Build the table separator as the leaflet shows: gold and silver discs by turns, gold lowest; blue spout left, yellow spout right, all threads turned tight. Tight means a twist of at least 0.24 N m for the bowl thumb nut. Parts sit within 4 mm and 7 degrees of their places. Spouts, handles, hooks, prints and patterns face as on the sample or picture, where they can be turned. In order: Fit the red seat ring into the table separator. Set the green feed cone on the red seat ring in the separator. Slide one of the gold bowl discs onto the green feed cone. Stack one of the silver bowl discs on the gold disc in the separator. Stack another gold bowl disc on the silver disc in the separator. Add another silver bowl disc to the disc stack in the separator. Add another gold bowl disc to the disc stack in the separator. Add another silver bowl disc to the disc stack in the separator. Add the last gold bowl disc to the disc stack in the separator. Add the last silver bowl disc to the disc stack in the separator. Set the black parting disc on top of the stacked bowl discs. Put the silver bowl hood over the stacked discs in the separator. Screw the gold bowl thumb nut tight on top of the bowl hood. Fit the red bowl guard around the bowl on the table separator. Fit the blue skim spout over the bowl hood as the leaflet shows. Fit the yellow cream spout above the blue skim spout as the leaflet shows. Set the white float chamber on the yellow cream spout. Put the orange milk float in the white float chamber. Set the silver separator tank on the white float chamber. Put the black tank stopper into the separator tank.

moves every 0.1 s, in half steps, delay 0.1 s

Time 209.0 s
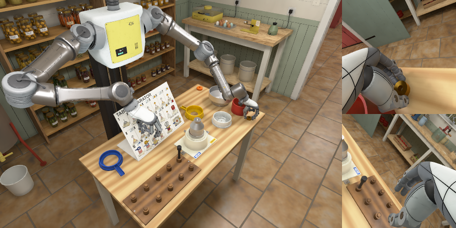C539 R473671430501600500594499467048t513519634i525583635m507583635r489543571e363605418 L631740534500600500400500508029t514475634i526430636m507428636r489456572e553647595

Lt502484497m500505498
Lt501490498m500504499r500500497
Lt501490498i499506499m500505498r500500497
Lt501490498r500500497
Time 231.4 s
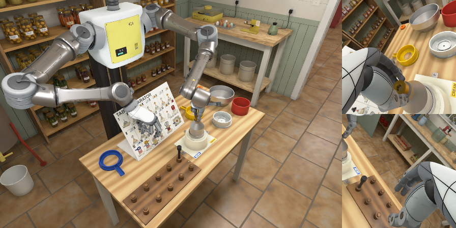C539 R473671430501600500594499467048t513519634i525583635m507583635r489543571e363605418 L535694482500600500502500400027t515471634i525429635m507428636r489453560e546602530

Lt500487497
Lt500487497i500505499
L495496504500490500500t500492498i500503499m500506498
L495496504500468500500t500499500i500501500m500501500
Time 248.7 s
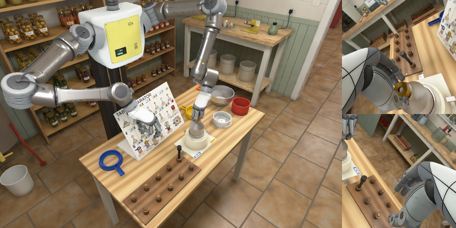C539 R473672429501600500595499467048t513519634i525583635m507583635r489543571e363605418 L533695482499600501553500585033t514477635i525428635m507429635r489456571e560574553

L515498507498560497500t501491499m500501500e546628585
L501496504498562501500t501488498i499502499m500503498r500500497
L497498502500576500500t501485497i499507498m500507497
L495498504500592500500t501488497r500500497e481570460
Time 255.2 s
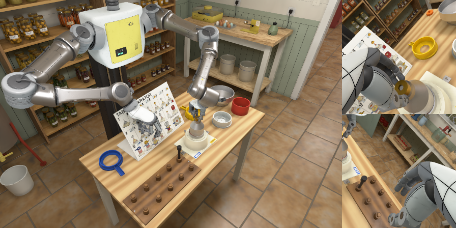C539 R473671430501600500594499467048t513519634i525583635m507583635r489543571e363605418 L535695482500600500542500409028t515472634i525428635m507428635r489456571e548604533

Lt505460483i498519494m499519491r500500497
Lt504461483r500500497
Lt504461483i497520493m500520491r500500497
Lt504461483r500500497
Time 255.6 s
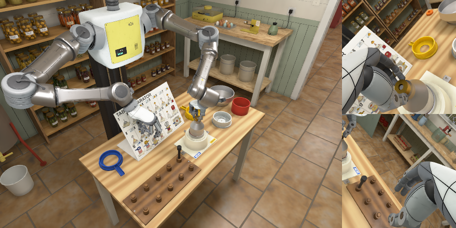C539 R473671429501600500594499467048t513519634i525583635m507583635r489543571e363605418 L535695482500600500542500409025t515470634i526428635m507429635r489456567e548604533

L501498504500510500500t504462483r500499497
L501498504500520500500t504461483r500499497
L501498504500526500500t504461483m498519492r500499497
L502498506500528500500t504461483r500499497
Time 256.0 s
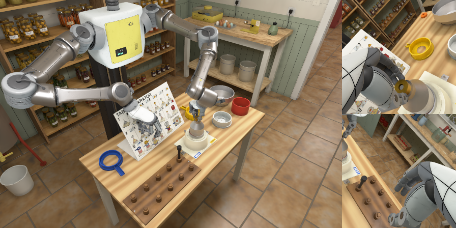C539 R473671430501600500594499467048t513519634i525583635m507583635r489543571e363605418 L534695482500600500530500405025t515470634i525428635m507430635r489455563e547604532

L504498505500528500500t504461483
L502498503500528500500t504461483i498521493r500499498
L502498503499530498500t504461483r500499499e489494485
L504498505499530498500t504461483
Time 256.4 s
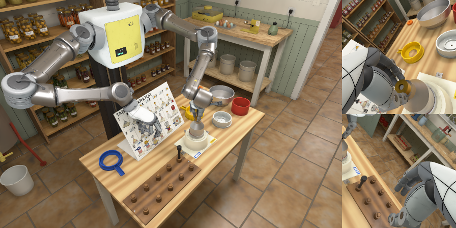C539 R473671430501600500594499467048t513519634i525583635m507583635r489543571e363605418 L535695482500600500510500401024t515470634i526428635m506430635r489454560e546603531

L502496503500530500500t504461483
L502496503500530500500t504461483
L504498505500530500500t504462483
L504498505499530498500t504462483
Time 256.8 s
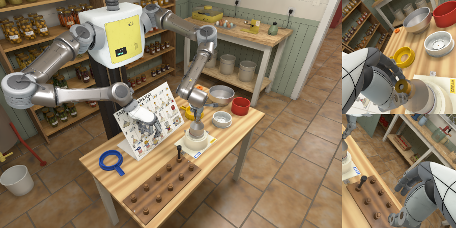C539 R473671430501600500594499467048t513519634i525583635m507583635r489543571e363605418 L534695482499600500490500401024t515469634i526428635m506431635r489454560e546602530

L504496505499530498500t504461483
L504496505500530500500t504462483
L505498504500530500500t503462483
L504498505499530498500t503461483e496488495
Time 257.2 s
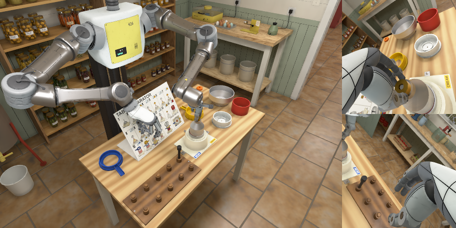C539 R473671430501600500594499467048t513519634i525583635m507583635r489543571e363605418 L534695482499600500470500405024t515470634i526428635m505431635r489454560e546601530

L505496504499522498500t503461483m501516493
Lt503461483
Lt503461483
Lt503461483m500514494
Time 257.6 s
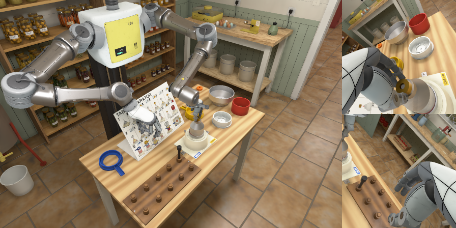C539 R473671430501600500594499467048t513519634i525583635m507583635r489543571e363605418 L534695482499600500461500408023t515469634i526428635m506433634r489454560e545600529

L501500502500500500500t503461483
Lt503461483
Lt503462483i496522492
Lt503462483m500513494
L500498503500500500500t503462483
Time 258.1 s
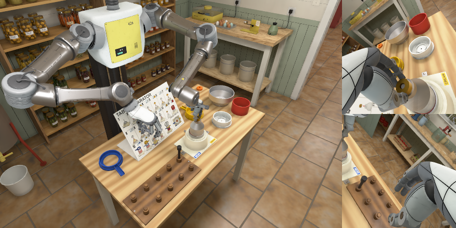C539 R473671430501600500595499467048t513519634i525583635m507583635r489543571e363605418 L534695482499600501461500408023t515469634i526428635m506433634r489454560e545600529

Lt503462483
Lt503462483
Lt503462483i496523492
Lt503462483
Lt501478493i498513497m500508497
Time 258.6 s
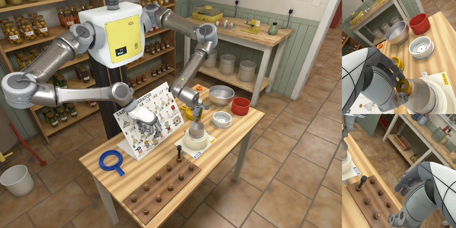C539 R473671430501600500594499467048t513519634i525583635m507583635r489543571e363605418 L533695482499600501461501408023t515469634i526427635m506433635r489454560e545600529

Lt500498500i500501500m500501500
Lt500501500i501500500m500499500
Li500500499
Lt500500499i500500499m500499499
Li500499500m500499500
Lt499504500i500496500m500495500
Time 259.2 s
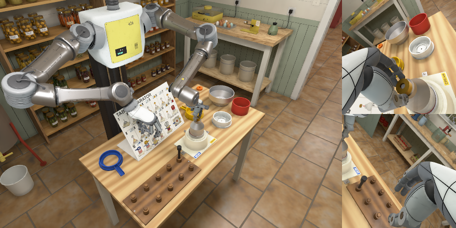C539 R473671430501600500594499467048t513519634i525583635m507583635r489543571e363605418 L533695482499600501461501408028t515471633i527425635m506431634r489454560e545600529

Lt499506500i499494500m500492500r500502505
Li499496500m501492500r500503507
Lt500502500i499499500m500496500r500503507
Lt500499501i500502501m500500501r500501506
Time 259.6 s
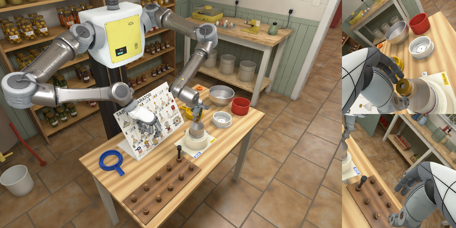C539 R473671430501600500594499467048t513519634i525583635m507583635r489543571e363605418 L533695482499600501461501408040t514477633i526420635m507422635r489457567e545600529

Li500503500r500500504
hold
hold
Lr500500501
L502498503499492498500
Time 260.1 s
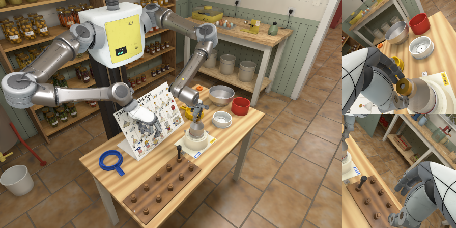C539 R473671430501600500594499467048t513519634i525583635m507583635r489543571e363605418 L533695482499600501461501408036t514475634i526423635m506423636r489457571e545600529

L506498501499470498500
L508498501499448498500
L506498501500428500500
L502498503500422500500e502516506
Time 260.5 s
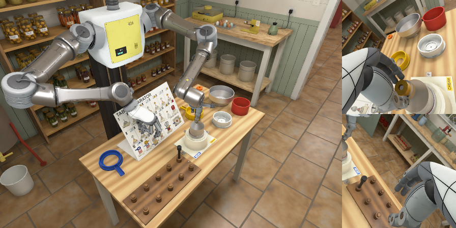C539 R473671430501600500594499467048t513519634i525583635m507583635r489543571e363605418 L535695482500600500497500400036t514475634i526423635m506423636r489457571e546602530

L501498504500434500500
L500498503498454501500
L498498504498478501500
hold
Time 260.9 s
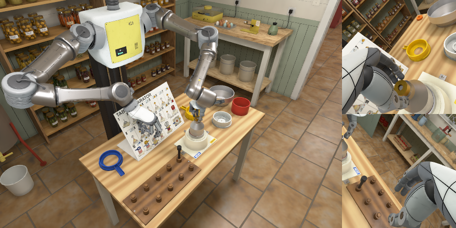C539 R473671430501600500594499467048t513519634i525583635m507583635r489543571e363605418 L535695482500600500532500405036t514475634i526423635m506423636r489457571e547604532

hold
Lt501496500i500503500m500504500
Lt501494500i500504500m500505500
Li500504500m500505500
Lt500499500i500504500m500505500
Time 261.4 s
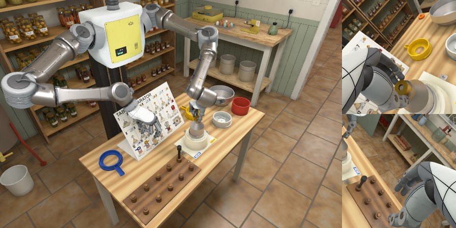C539 R473671430501600500594499467048t513519634i525583635m507583635r489543571e363605418 L535695482500600500532500405030t515472635i526426635m506427636r489457571e547604532

Li500505500m500501499
Lt501492498i500502499m500504498
Lt503475492i499509497m500510495r500499497
Lt505462485i498516495m500517493r500500497
Lt504463485r500500497
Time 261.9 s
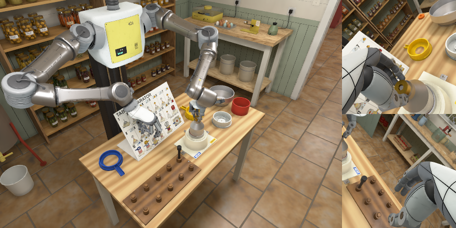C539 R473671429501600500594499467048t513519634i525583635m507583635r489543571e363605418 L535695482500600500532500405025t515470634i526428635m507429635r489456569e547604532

Lt504463485i497517495m499518493r500500497
L501498504500506500500t505460482i496519493m499520491r500500497
L501498504500516500500t505460482r500500497
L501498504500524500500t505460482r500499497
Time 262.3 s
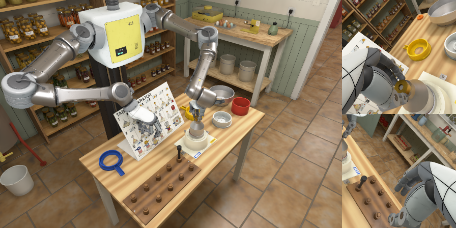C539 R473671430501600500594499467048t513519634i525583635m507583635r489543571e363605418 L535695482500600500527500404024t515470634i525429635m507429635r489456566e547604532

L501498504500528500500t505460482r500499497
L501498504499530498500t505460482r500499497e491494487
L501498504499530498500t505460482i498520493r500499497
L504498505499530498500t504460482i498521493m499519492
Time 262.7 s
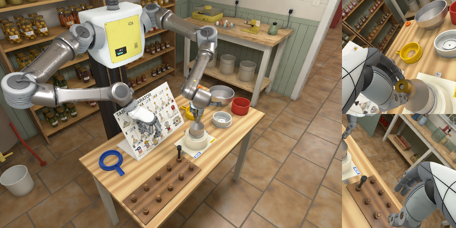C539 R473671430501600500594499467048t513519634i525583635m507583635r489543571e363605418 L534695482500600500508500400024t515469634i525428635m507430635r489455562e546603530

L506498505500530500500t504461482m499518492r500499499
L508498504500530500500t504461482m499517492r500499499
L508498504499530498500t504460482m500515493
L508498504499530498500t504461482
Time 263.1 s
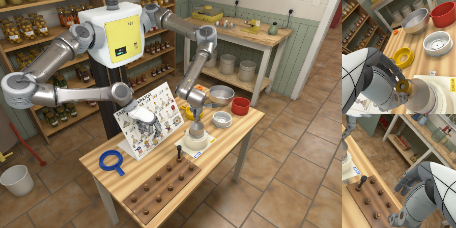C539 R473671430501600500594499467048t513519634i525583635m507583635r489543571e363605418 L534695482499600500486500401023t515469634i525427635m505433634r489454560e545602530

L510498503499530498500t504461482i498522492
L510498503499530498500t504461483i498523492e496486495
L511496502499530498500t504462483m501512494
L513496501499524498500t505462482i497521493m501513493
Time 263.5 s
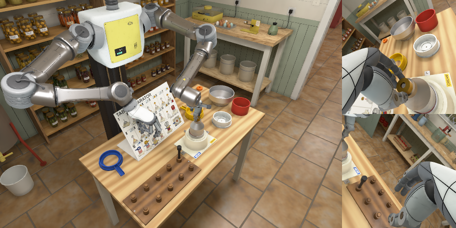C539 R473671430501600500594499467048t513519634i525583635m507583635r489543571e364605418 L533695482499600500466500406020t516467633i526426635m505436633r489454560e545600529

Lt505462483
L516496498499506498500t505462483
Lt504462483
Lt504462483
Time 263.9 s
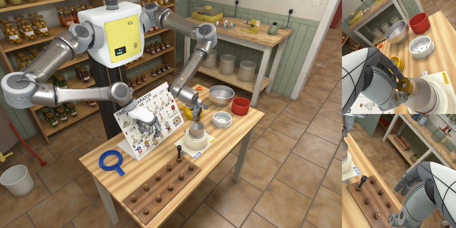C539 R473671430501600500594499467048t513519634i525583635m507583635r489543571e364605418 L533695483499600501461500408019t516467633i524426635m506437633r489454560e545600529

L502500503500500500500t504462483
Lt504462483
Lt504463483i499522493m500509495
Lt504463483
L500498503500500500500t504463482
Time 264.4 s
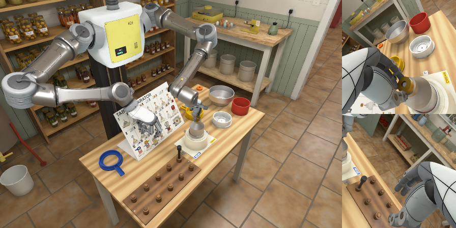C539 R473671430501600500594499467048t513519634i525583635m507583635r489543571e364605418 L532695483499600501461501408017t516466633i525426635m506439632r489454560e545600529

Lt504463482
Lt504464483i497524492m500505498
Lt505462482i496528491m500505499
L500498503500500500500t505462482
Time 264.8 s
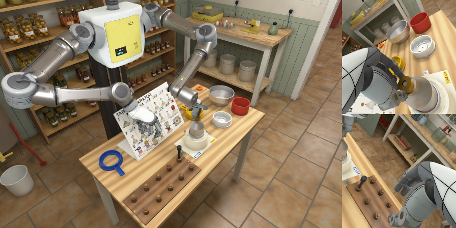C539 R473671430501600500594499467048t513519634i525583635m507583635r489543571e363605418 L532695483499600502461501408015t516465633i526425636m506442630r489454560e545600529

Lt505462482
Lt504466483m499506497
Lt504468484i495529490
Lt504469485
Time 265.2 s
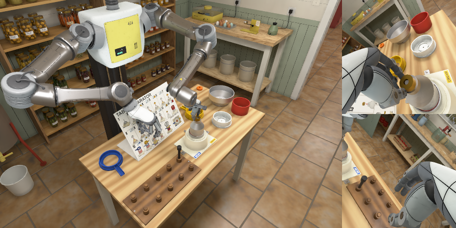C539 R473671430501600500594499467048t513519634i525583635m507583635r489543571e363605418 L531695483498600502461501408007t517460632i527425636m506449628r489454560e544600528

Lt502479491i497519494m501500500
Lt500495498i501504499m500499500
Lt500500499i502499500m500498501
Lt500500499m500498501
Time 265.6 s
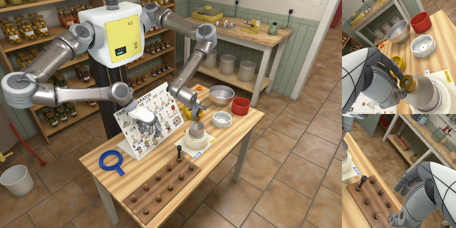C539 R473671430501600500594499467048t513519634i525583635m507583635r489543571e364605418 L531695483498600502461501408009t517462633i526424636m506449627r489454560e544600528

Lt500499500i501499500m500498501
Lt500499500i500499500m500498501
L504498502t500501500i500496500m500496501
Lt499507500i500494499m500486503r500502504
